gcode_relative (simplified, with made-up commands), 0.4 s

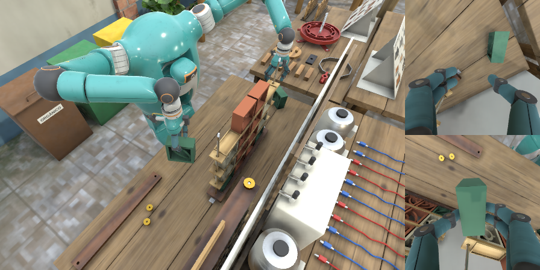R 426 -244 381, 6 2 -100, -64 77 -2, 38, tips 0 -28 145, 12 28 146, -12 28 146. L 369 432 231, 6 -7 -100, 46 89 -4, 56, tips 0 37 145, 12 -36 146, -12 -36 146. Base. Camera 839 -498 1049, -46 40 -80, 68 73 -3

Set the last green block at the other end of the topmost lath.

T1 G91 G1 X11.1 Y83.0 Z61.8 A-0.7 B-0.6 C33.8 S23.5
T2 G91 G1 X4.3 Y63.9 Z-75.3 A0.2 B-0.1 C1.3 S56.2
